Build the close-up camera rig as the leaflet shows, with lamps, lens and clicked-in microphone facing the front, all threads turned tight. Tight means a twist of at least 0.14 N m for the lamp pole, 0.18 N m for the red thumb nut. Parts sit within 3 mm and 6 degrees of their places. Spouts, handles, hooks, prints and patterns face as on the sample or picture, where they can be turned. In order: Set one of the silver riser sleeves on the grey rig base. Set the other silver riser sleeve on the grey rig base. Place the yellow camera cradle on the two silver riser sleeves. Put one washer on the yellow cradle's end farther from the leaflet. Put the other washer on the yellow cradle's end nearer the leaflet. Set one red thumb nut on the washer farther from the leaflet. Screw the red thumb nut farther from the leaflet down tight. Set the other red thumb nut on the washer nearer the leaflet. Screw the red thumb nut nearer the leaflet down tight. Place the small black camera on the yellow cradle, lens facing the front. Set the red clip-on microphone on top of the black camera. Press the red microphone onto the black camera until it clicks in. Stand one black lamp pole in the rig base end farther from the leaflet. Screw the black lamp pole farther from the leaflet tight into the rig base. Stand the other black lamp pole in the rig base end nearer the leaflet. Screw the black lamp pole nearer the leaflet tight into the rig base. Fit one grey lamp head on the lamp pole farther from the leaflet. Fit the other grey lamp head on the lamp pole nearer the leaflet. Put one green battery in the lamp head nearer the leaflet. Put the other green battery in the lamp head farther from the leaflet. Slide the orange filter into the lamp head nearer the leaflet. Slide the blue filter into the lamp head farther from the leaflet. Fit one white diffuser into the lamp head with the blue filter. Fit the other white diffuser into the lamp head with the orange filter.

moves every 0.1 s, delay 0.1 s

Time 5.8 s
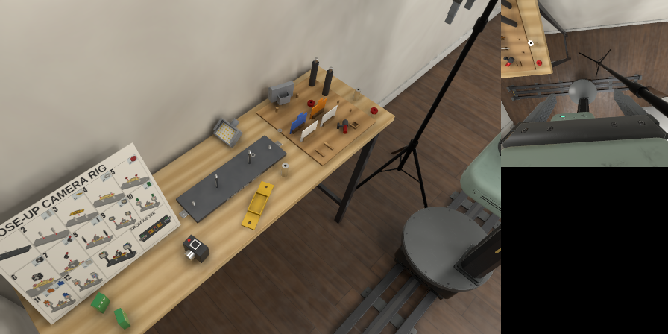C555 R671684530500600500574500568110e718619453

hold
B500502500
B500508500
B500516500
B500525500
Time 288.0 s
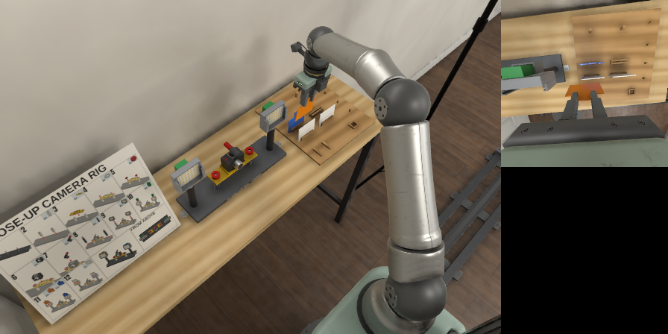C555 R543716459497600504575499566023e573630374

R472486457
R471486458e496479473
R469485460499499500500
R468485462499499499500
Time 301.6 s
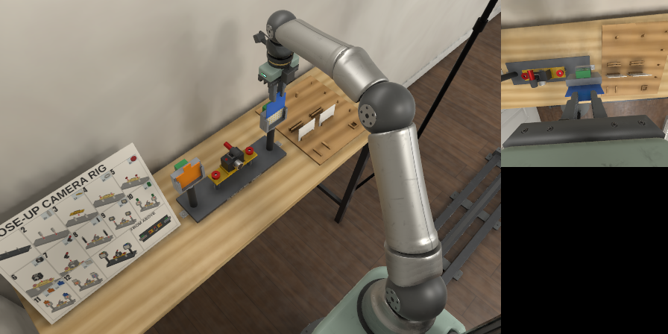C555 R521700451500600500573500568023e565630372

R500505500
R500505500
R500506500
R500506500
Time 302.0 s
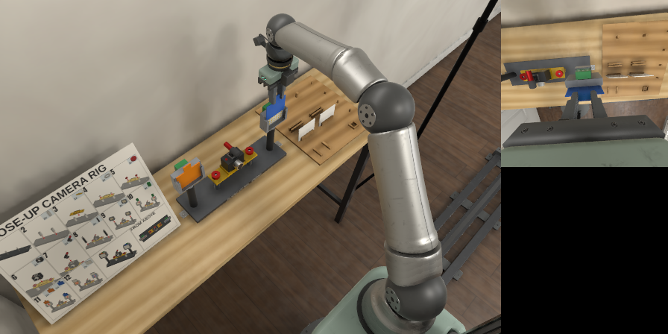C555 R521703451500600500573499568023e564630372

R500505500
R500505500
R500505500
R500505500
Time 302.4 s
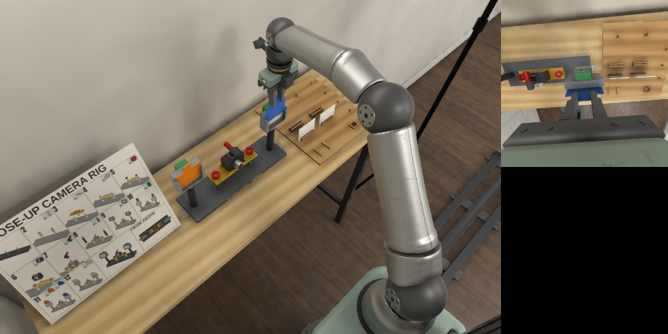C555 R521705451500600500573500568023e564631373

R500505500
R500505500
R500505500
R500505500
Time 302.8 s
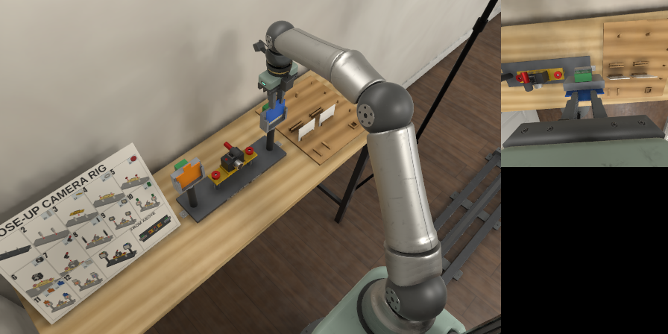C555 R521707451500600500573500568023e564631373

R500505500
R500505500
R500505500
R500505500
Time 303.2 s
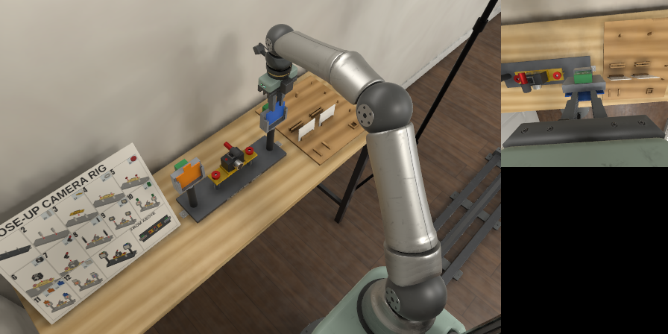C555 R521710451500600500573500568023e564632374

R500505500
R500504500
R500503500
R500501500
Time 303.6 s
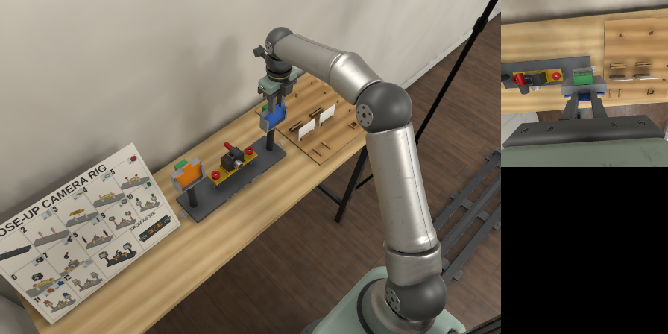C555 R521712451500600500573499568023e564632374

hold
hold
R500500500500500500510
hold
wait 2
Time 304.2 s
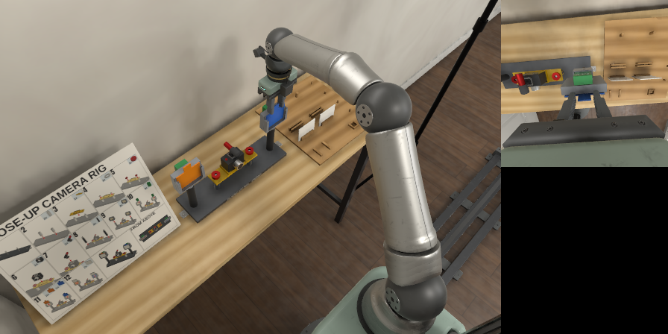C555 R521712451500600500573499568033e564632374

R500491500
R500474500
R503460502
R509454506
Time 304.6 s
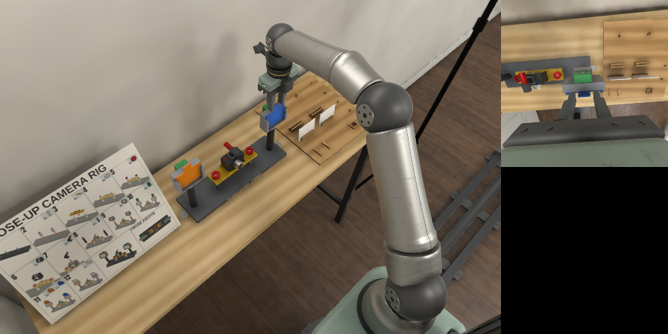C555 R521704451500600500573499568033e565630372

R519471513499501499500
R530500520
R536524525498500499504
R536534524
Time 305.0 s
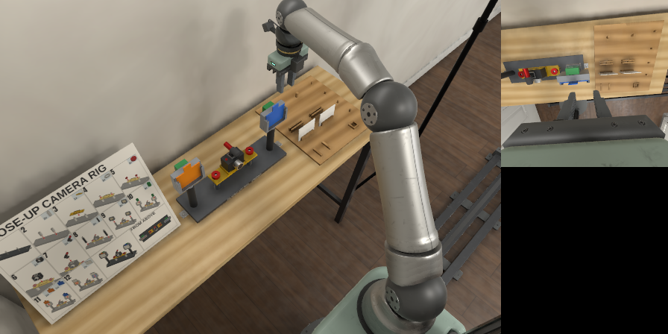C555 R531697458501600499574499568033e568634377

R534537523499501499510
R533537522499501499500
R533537523499501499509
R533536523
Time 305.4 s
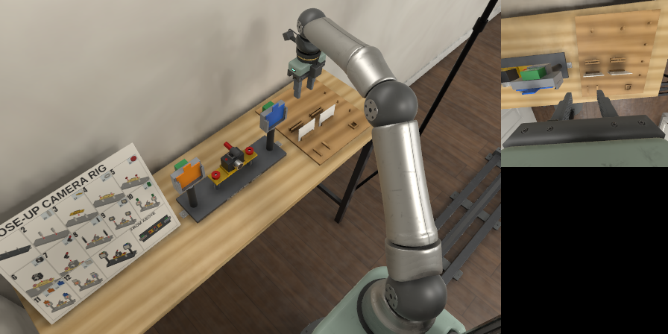C555 R546713468502600497574500567056e573642386

R533536522499500499509
R534536522
R533537523499501499509
R533536522
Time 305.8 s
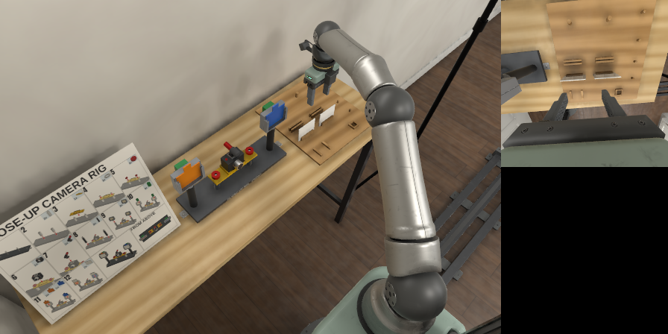C555 R561729478504600495574500567074e578656395

R527532518500500499521
R518525512500500499500
R509517507
hold
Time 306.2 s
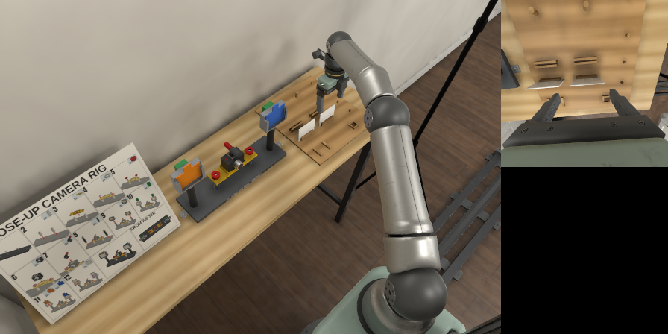C555 R572742485505600494575500566095e581668400

R501501500
hold
R500500500
R500504500
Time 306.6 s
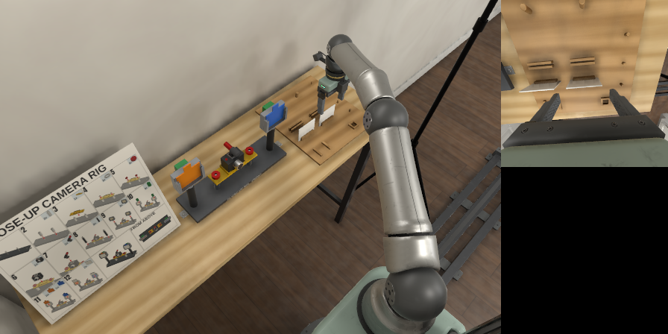C555 R572743485505600495575500566095e581668400

R500513500
R500519500
R500517500
R500511499
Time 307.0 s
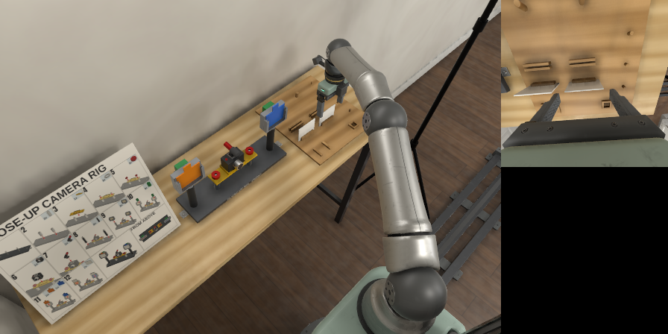C555 R572749485505600494575500566095e581671401

R500505500
R500502500
hold
hold
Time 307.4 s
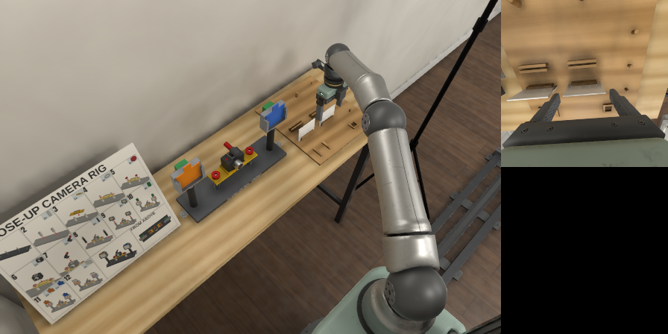C555 R572751485505600495575500566095e581671401

R500499500500500500478
hold
R500500500
hold
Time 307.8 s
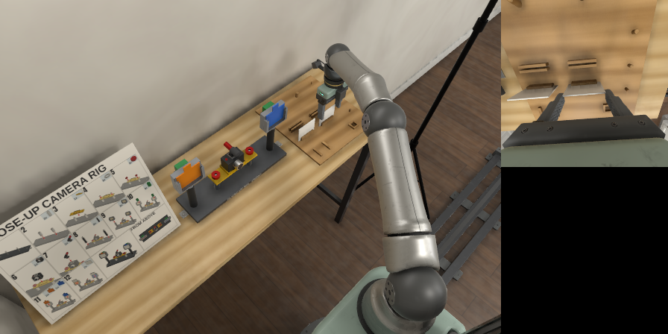C555 R572751485505600495575500566078e581671401

hold
R500500500500500500492
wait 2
R499485501
R499468501
R497456499
R494453496
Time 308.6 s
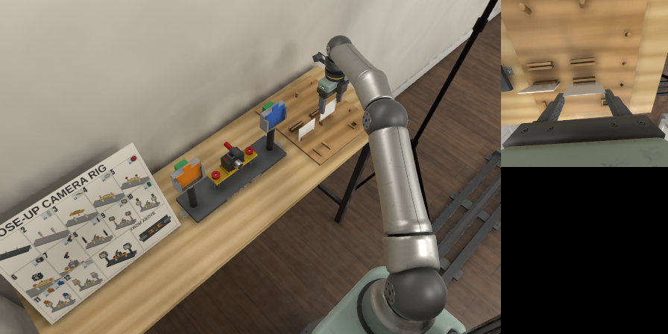C555 R572739485505600495575500566078e581666399

R486455490
R478459483501500501500
R473462479
R471464477
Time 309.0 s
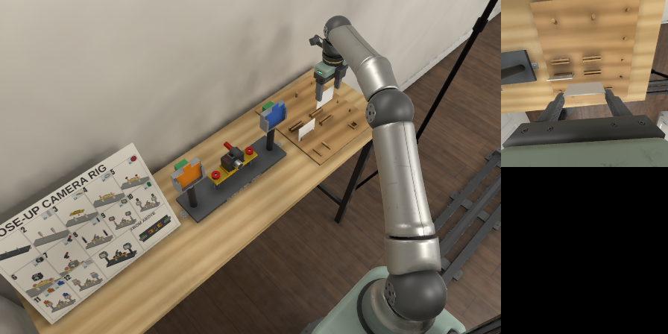C555 R563720478504600496575500566078e578652392

R470467477500499501500
R470467476501499501500
R470466476501500501500e494475480
R470466477
